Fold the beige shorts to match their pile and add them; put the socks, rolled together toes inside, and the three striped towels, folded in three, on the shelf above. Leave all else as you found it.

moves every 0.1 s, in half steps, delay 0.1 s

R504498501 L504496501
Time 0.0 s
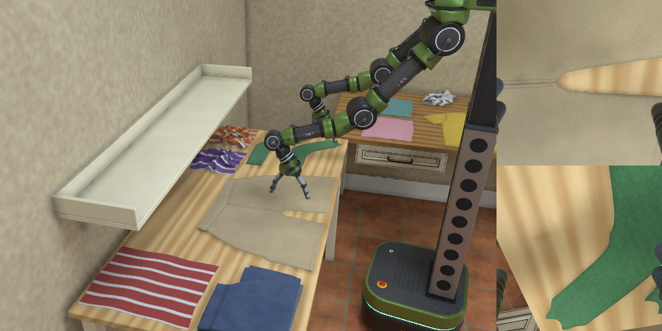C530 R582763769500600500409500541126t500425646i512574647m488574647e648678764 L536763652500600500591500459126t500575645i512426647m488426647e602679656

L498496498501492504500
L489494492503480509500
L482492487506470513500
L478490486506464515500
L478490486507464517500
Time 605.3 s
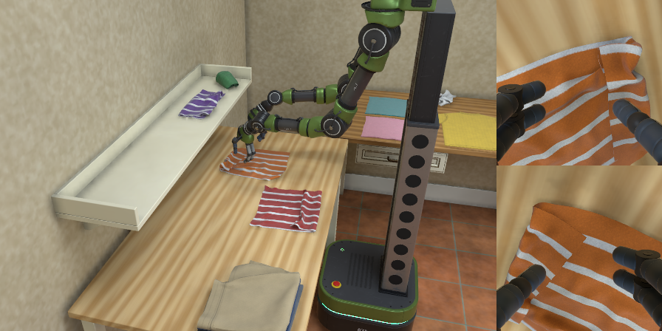C530 R500766779479598502595520523060t500461646i512538646m488538647e613698768 L488766733482598509431481570060t500539646i512462646m488462646e583697673

R533500495500502490500 L528500486495498491500
hold
hold
hold
hold
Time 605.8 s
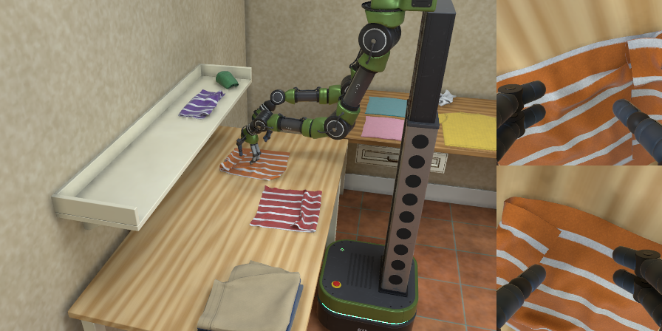C530 R507766778486599502597513521060t500461646i512538646m488538647e616699767 L493766731488599505429487569060t500539646i512462646m488462646e586698672

hold
hold
R515508496499504494500 L519510493497498495500
R528520492498508488500 L534520489496496489500
R536530491498510484500 L545530487492496485500
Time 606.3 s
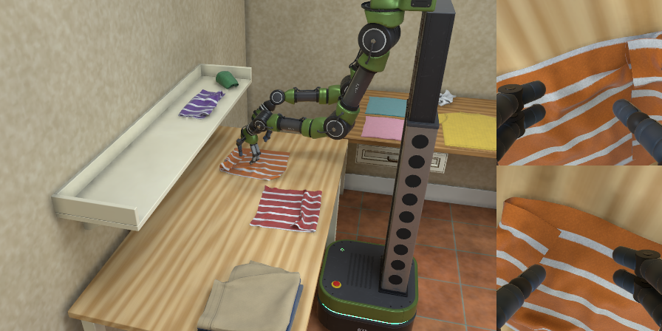C530 R507766778487599502597512521060t500461646i512538646m488538647e616699767 L493767731488599505429488569060t500539646i512462646m488462646e586698672

R536530491498510484500 L545530487492496485500
R529530492498508486500 L538532488494498487500
R523532493498506488500 L530532490495498491500
R519532495497504491500 L526532492497498493500
R515530496499504494500 L521530493497498493500
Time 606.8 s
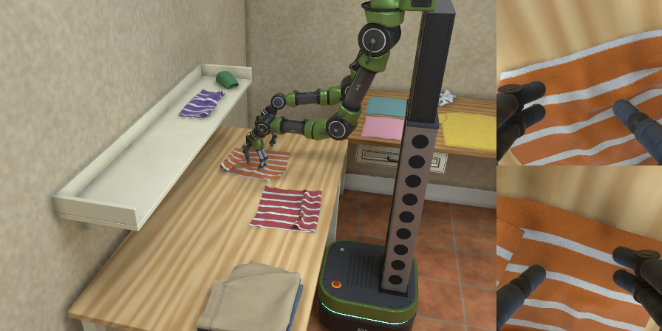C530 R514774776499600501599501514060t500461646i512538646m488538647e616699767 L502774728499600500426499567060t500539646i512462646m488462646e588698672

R512526498 L515526496
R506520499 L508520499
R504516499500500498500 L504518499
R502516498 L502516498
R502516500 L500516498
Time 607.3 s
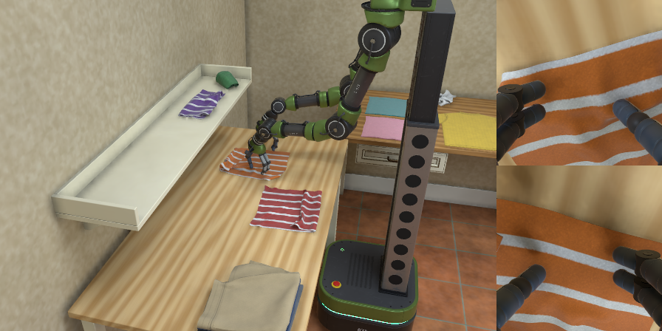C530 R516780776502600500599498512060t500461646i512538646m488538647e614698767 L505780727502600498426502567060t500539646i512462646m488462646e587698672

R500516500 L500514500
L502508500
hold
hold
hold
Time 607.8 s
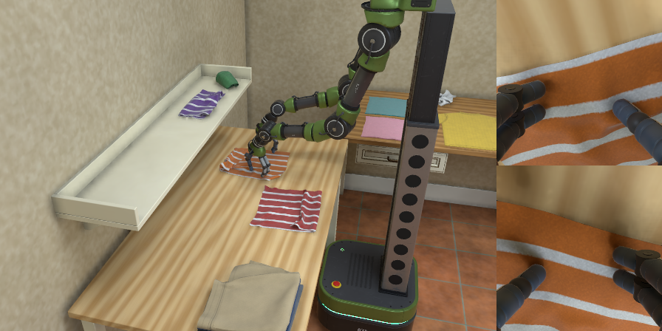C530 R516783776503600500599497512060t500461646i512538646m488538647e613698767 L505783727502600498426502567060t500539646i512462646m488462646e587698673

hold
hold
L500500500
L498500500
hold
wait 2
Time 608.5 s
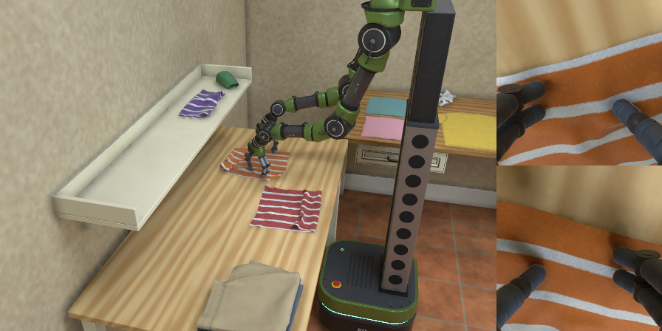C530 R516783776503600500599497512060t500461646i512538646m488538647e613698767 L505783727502600498426502567060t500539646i512462646m488462646e586698673

R502500498 L502500498
R502502498 L502502498
R502504498 L502506498
R502506500 L502508500
R502506500 L502508500
R502508500 L502508498
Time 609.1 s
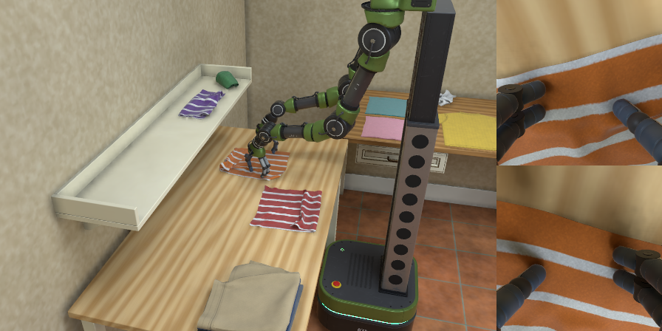C530 R516784776503600500599497512060t500461646i512538646m488538647e613698767 L505784727501600498426502567059t500539645i512462646m488462646e586697673

R502508498
hold
R504508501t500501500 Lt500500501
Rt500505500i500496500m500496500 Lt500495500i500504500m500504500
R504506501t500509499i500493499m500492499 Lt500489498i500508499m500508499
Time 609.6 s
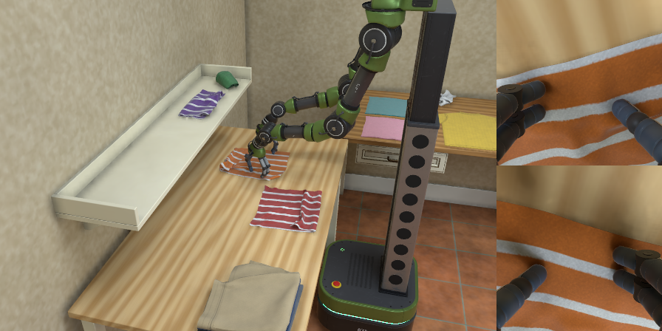C530 R516784776501600500599499512059t500462645i512538646m488538647e613698767 L504784727501600499426501567059t500538646i512462646m488462646e586697673

Rt500512498i500490499m500490499 Lt500486497i500511499m500511499
Rt500513498i500490499m500490499 Lt500485497i500512499m500511499
Rt500510498i500492499m500492499 Lm500508499
Rt500505500i500495500 Lt500496500m500505500
R504504501t500501501m500497500 L502504498t500502501i500501500m500501500
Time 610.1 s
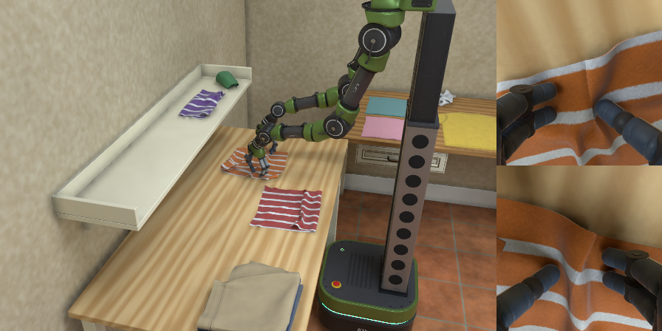C530 R516784776502600500599498512032t500477643i512526645m488526645e612698767 L505784727502600498426502567030t500522642i512474645m488475645e585697673

Lt500507502i500497501m500497501
R504506501t500499502i500499501m500500501 Lt500510503i500495502m500494502
Rt500498502i500500501 Lt500510503i500494502
Lt500509502m500494501
L505508497t500508502i500495501
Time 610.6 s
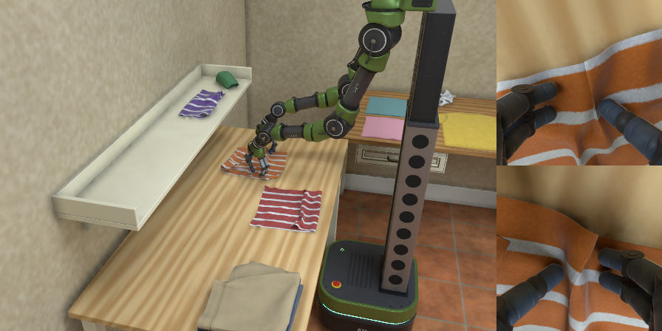C530 R516784776502600500599498512030t500478644i512525646m488525646e612697767 L504784727501600499426502567038t500527644i512472646m488472646e585697673

Ri500499500 Lt500508502
Lt500503501i500499500m500499500
Rt500497501i500500501m500501500 L502508498t500496499i500504499m500504499
R504506503t500495501i500502500m500502500 L502508498t500490498i500509499m500509499
Rt500493501i500503500m500503500 L503506496t500485496i500512497m500512497
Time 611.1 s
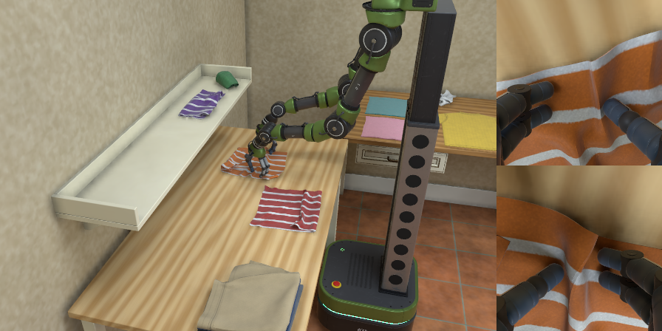C530 R516784776502600500599498512030t500478644i512525646m488525646e612698767 L504784727501600499426501567042t500529645i512471646m488470646e586697673

Rt500493501i500504500 L505506497t500488497i500510498m500510498
Rt500493502i500504501 Lt500495499i500506499m500506499
R506506499t500493502 Lt500500501i500501501m500501501
Rt500493502 L502504498t500502502
Rt500493501 L502506498t500503502i500498502m500499502
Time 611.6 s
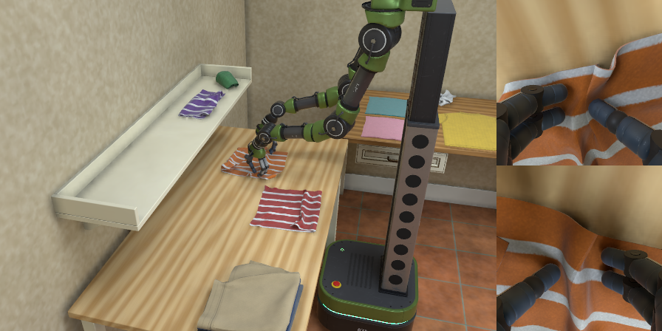C530 R516784776502600500599498512037t500474645i512528646m488527646e613698767 L505784727501600498426502567020t500517643i512481644m488481644e585697673

R504506499t500493501
Rt500493501 Lt500503502
L502508498m500498501
Rt500500501i500498500m500498500 Lt500503501
Rt500506499i500495499m500495499 Lt500504501i500497501
Rt500515496i500489497m500490498 L502506498t500507501i500495501m500496501
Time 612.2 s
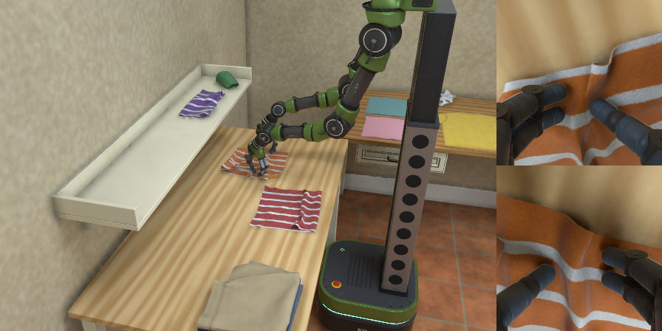C530 R516784776502600500599498512038t500471645i512527647m488526646e613698767 L505784727501600498426502567021t500518644i512481645m488480645e585697673

R504508501t500521493i500484495m500486496 Lt500508501i500494501m500495501
Rt500515495i500488497m500489497 Lt500508501i500494501m500494501
Rt500504500i500495500m500495500 Lt500508502i500494502m500494501
Rt500497503i500500502m500500502 Lt500507502i500494502
R502502498t500495503i500502502m500502502 Lt500507502m500495501
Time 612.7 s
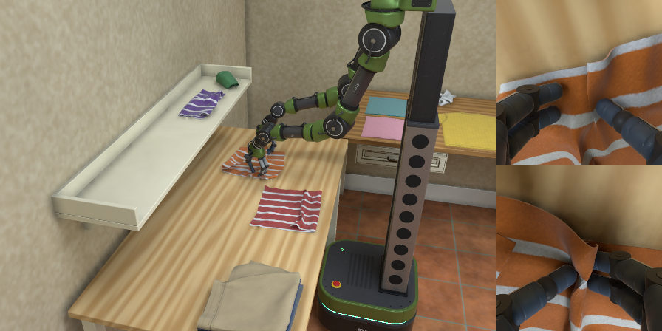C530 R516785776503600500599497512009t500487641i512513643m488513644e612698767 L504784727501600498426502567032t500524645i512477646m488475646e585697673

R502506498t500496503i500502502m500502502 Li500495501
Rt500497502i500503502m500503502 L505508497t500506502i500495501
Rt500496502 Li500495501
Lm500499501
Rt500496502i500503502 L502506498t500500501i500501501m500503501
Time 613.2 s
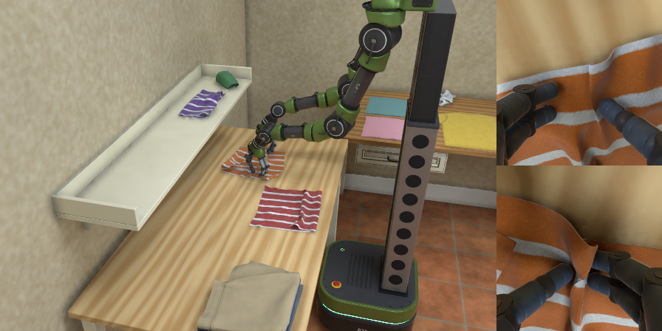C530 R516784776502600500599498512011t500485643i512514644m488514645e612697767 L504784727501600499426502567037t500526646i512473647m488472647e586697673

R504508501t500495502i500504502m500504502 Lt500496499i500503499m500503499
Rt500493502i500507502m500507502 Lt500488496i500510497m500509497
R504508501t500491502i500509502m500509502 Lt500481494i500515496m500514496
R506506501t500491502i500509502 L505506497t500486495i500511497m500511497
Rt500491502i500509502m500509502 Lt500494499i500505500m500506500
R506506499t500491502i500508502m500508501 L502504498t500501502m500501501
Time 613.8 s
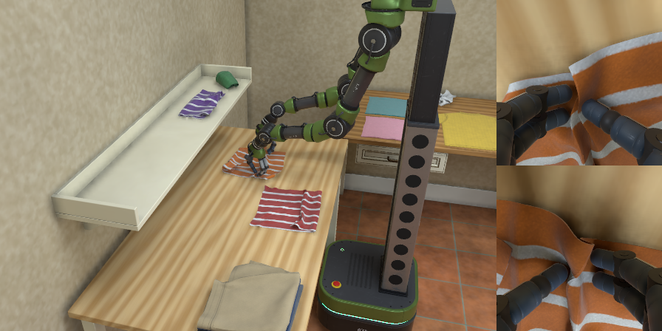C530 R516784776502600500599498512022t500480644i512519646m488519646e612697767 L505785726502600498426502567008t500510641i512486643m488485643e585697673

Rt500492502i500507501m500507501 Lt500503503i500499502m500499502
Rt500493502i500506501 L502506500i500498502m500498502
Ri500505501 Lt500503502
Rt500499502i500499501m500498501
Rt500503499i500497499m500497499 Lt500504501i500497501m500497501
R504506501t500513496i500489497m500489497 L502506498t500507502i500495502m500496502
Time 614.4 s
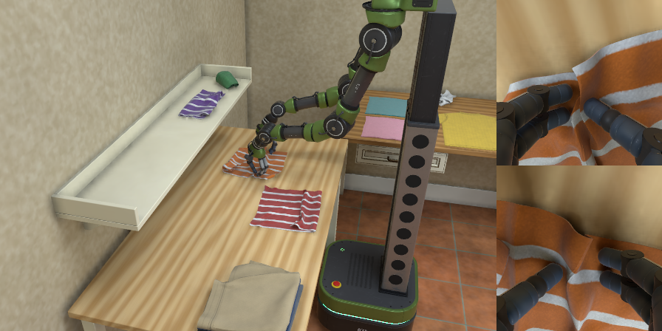C530 R516784776502600500599498512031t500477645i512525647m488525647e612697767 L505784726501600498426502567010t500513643i512486645m488485645e585697673

Rt500521491i500483494m500483494 Lt500509502i500494502m500495502
Rt500517493i500486496m500486496 Lt500508502i500494502m500495502
R502502498t500507498i500493499m500493499 Lt500508502i500494502m500494502
R502502498t500498503i500500502m500500502 Lt500508502i500494502
R502504498t500495504i500502502m500502502 L505506495t500508502i500494502m500494501
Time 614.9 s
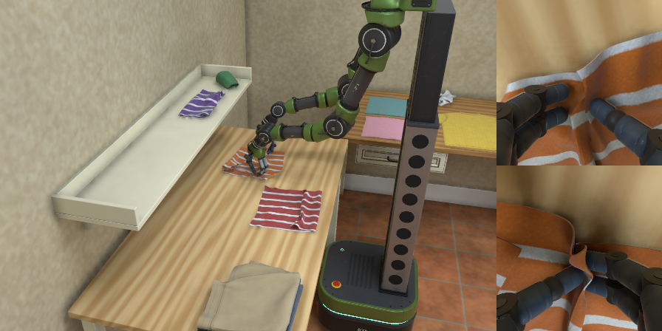C530 R516785776503600500599497512000t500494639i512510643m488510643e612698767 L504784727501600498426502567019t500518644i512482646m488482646e585697673

Rt500495503i500502502m500503502 Lt500507502i500494502m500494501
R502506500t500496503i500503502m500504502 Lt500506502m500495501
Rt500496502i500503502m500504502 Lt500501501i500499501m500501501
Rt500495502i500504502m500504502 L502506498t500495499i500504499m500505499
Rt500492503i500506502m500506502 Lt500487496i500510497m500511497
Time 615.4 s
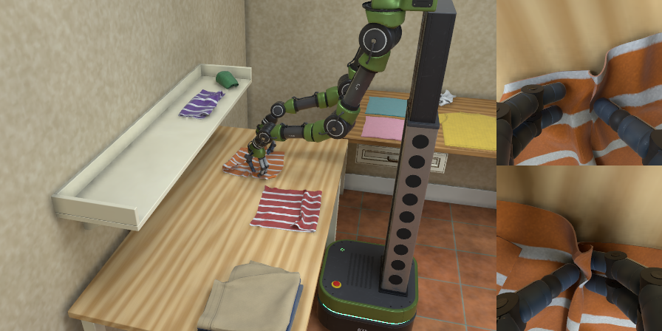C530 R516785776502600500599498512003t500491642i512511644m488511644e612697767 L504784726501600499426502567025t500521645i512480647m488478647e586697673

Rt500490503i500507502m500507502 Lt500482493i500514495m500514495
Rt500490503i500507502m500507502 Lt500487495i500510497
R506506499t500490503i500507502m500507502 Lt500496499i500504499m500505499
Rt500490503i500506502m500506502 L502504498t500500501i500501501m500500501
Rt500490503i500506502m500505502 Lt500502502i500500502m500498502
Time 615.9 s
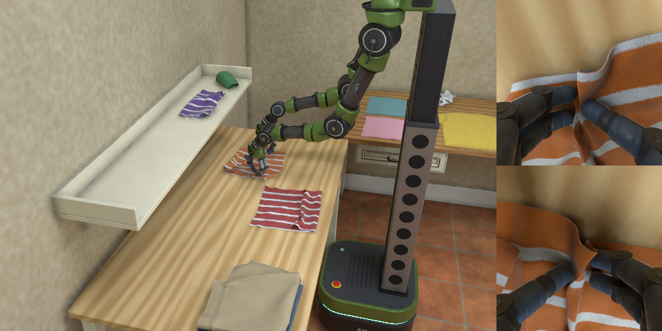C530 R516784776502600500599498512015t500485644i512516645m488517646e612697767 L505785726501600498426502567004t500510642i512489644m488489644e586697673

R504506501t500491503i500505502m500504502 L502506498t500503502i500499502
Rt500495502i500503501m500502501 Lm500498502
Rt500502500i500498500m500498500 Lt500503501
Rt500506498i500494498m500494498 Lm500497501
Rt500508498i500493498m500493498 Lt500503501i500498501m500497501
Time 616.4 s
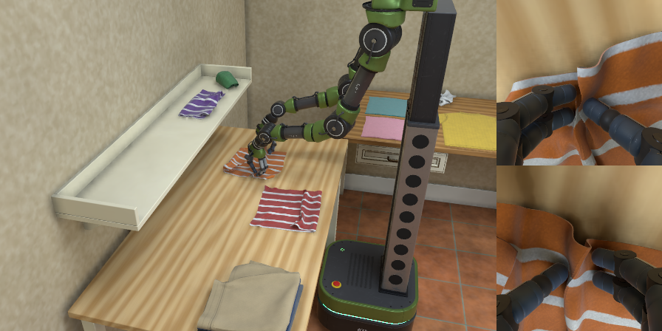C530 R516784776502600500599498512020t500482645i512519646m488518647e612697767 L505784726501600498426502567006t500512643i512489645m488489645e585697673

R504506499t500513495i500489496m500489496 L502506498
Rt500515493i500487495m500488495 Lt500502502i500498502m500499502
Rt500516492i500487495m500487495 Lt500499500i500501500m500501500
R502502500t500511495i500491497 Lt500493498i500505499m500505499
R502504500t500508497i500492498m500493498 L502506498t500489495i500509497m500508497
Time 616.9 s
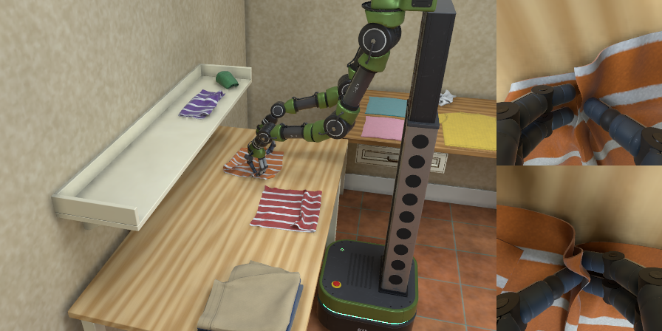C530 R516785776503600500599497512000t500495640i512508643m488507643e612698767 L504784726501600498426502567006t500512644i512489645m488489645e586697673

Rt500507498i500494499 L504504499t500491497i500507498
Rt500506498m500495499 L502504498t500495498i500504499m500504499
R502506500t500508497i500493498m500493498 Lt500495498i500504499m500505499
Rt500510496i500491497m500491497 L502506498t500490496i500507497m500508497
R502506500 Li500508497
hold
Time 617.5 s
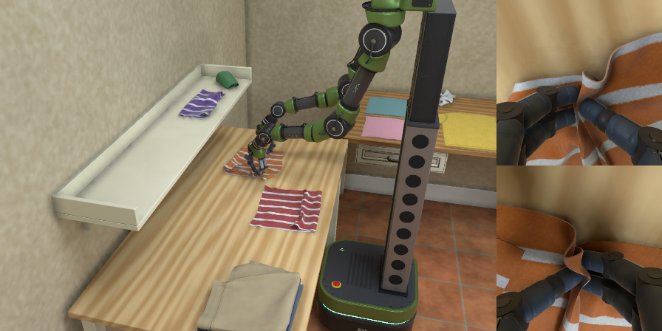C530 R516785776502600500599497512000t500495641i512508644m488507644e612697767 L505784726501600498426502567000t500508642i512492644m488492645e586697673

R502504500t500512494i500489496m500489496 Lt500488494i500510496m500510496
Rt500514492i500487494m500487494 Lt500483491i500514494m500514494
R502506500t500515492i500486494
Rm500487494 Lt500483491
Lm500515493
hold
R504504501
hold
hold
Li500515493
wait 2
R504498501500498502500 L503498496
R504490501501498504500 L502492498502498502500
R504482501501496506500 L502484498503498505500
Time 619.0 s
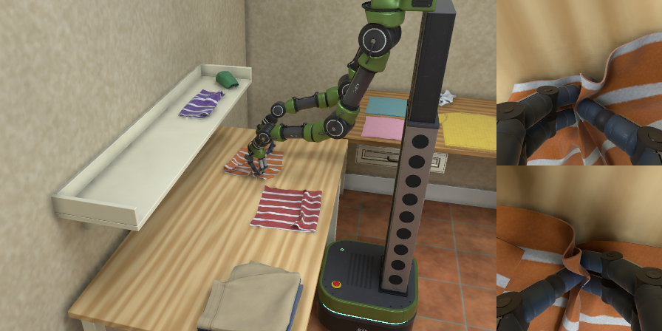C530 R516784776502600500599498513000t500495641i512507644m488507644e613698767 L505784726501600498426502567000t500506642i512493644m488493645e586697673

R504476499501496506500 L502478498503498507500t500484491
R504474499501496508500 L502476498503498507500
R506474499 L502476498503498507500
R504462499501498508500 L502464498503500507500
R505450497503498509500 L500448498503502509500
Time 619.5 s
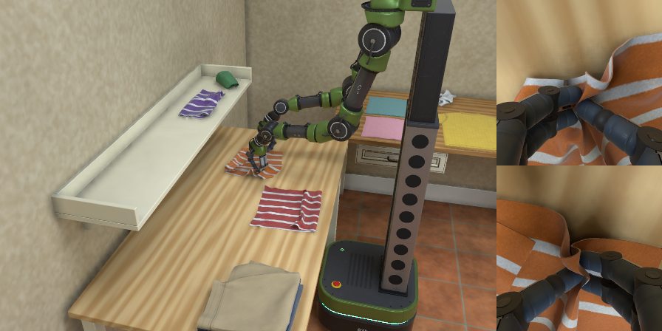C530 R517778776496600501599503515000t500495641i512507644m488507644e619699766 L505779726496600501425497566000t500506642i512494644m488493644e590699670

R505440495503498509500 L501440496501502508500
R505436495503498509500 L501436494501502508500
R507436495503496509500 L503436494503502509500
R507436495503496509500 L503436494503502509500
R507436495503498509500 L501436494503502509500
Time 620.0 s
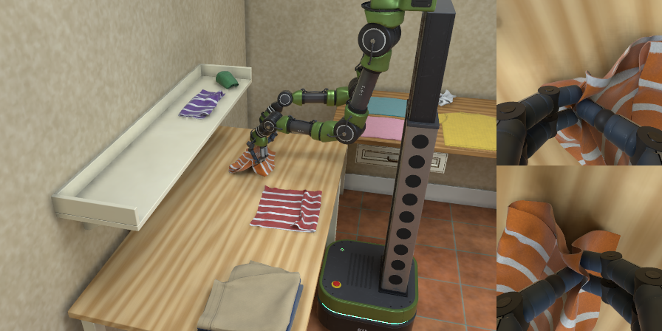C530 R518765775489599503598510518000t500495641i512507644m488507644e626701765 L504765726490599503426490567000t500506642i512494644m488493644e596701667

R505434495503498509500 L501436494501502508500
R505436493503498509500 L501436496501502508500
R505434495503498509500 L501434496503502509500
R503430494503498509500 L499428496503502509500
R499422496503498509500 L497422495502502510500
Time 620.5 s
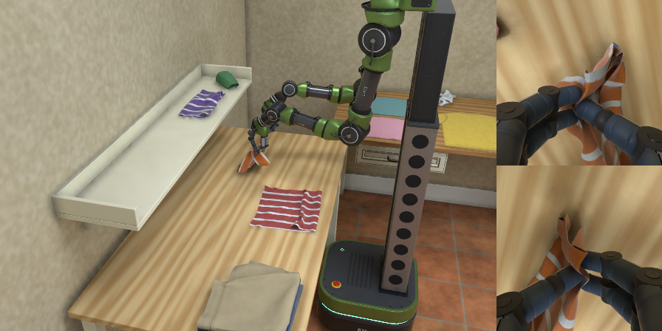C530 R518750774483598505597516519000t500495641i512507644m488507644e631702765 L504750725483598505428484568000t500506642i512494644m488493644e600701664

R495418495504498511500 L497418495502502510500
R495416495504500511500 L497418493502500510500
R497416495502500510500 L495416493502500510500
R497416495502500510500 L497416495502500510500
R497416495502498510500 L497416495502502510500
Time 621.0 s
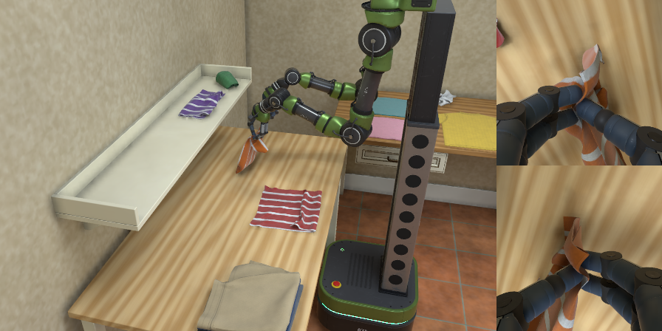C530 R517731773474596507595524520000t500495641i512507644m488507644e631702764 L503732724475597507430477568000t500506642i512494644m488493644e601701664

R497416495504498511500 L497416495502502510500
R497416495504498511500t500515492 L495416495502502510500
R495416495504500511500 L495416495502500510500
R492414497503500509500 L493414495502500510500
R490414498503500509500 L490412497503500509500
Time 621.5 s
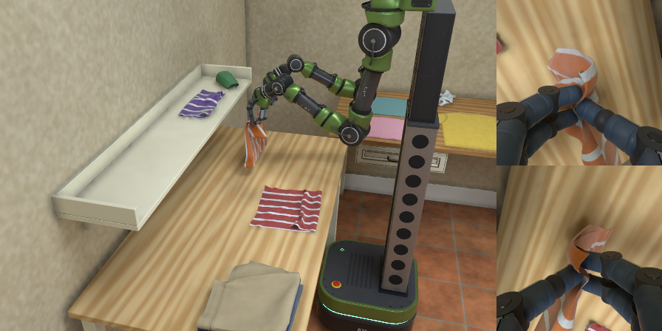C530 R515712772467594510593531522000t500495641i512507644m488507644e628701764 L501713723467594509433470568000t500506642i512494644m488493644e598701665

R490412498501500506500 L488412496501500508500
R488412498501500506500 L488412498501500508500
R488410498503500507500 L486410498501500508500
R488410498503500509500 L488410496503500507500
R488410498503500509500 L488410496503500507500
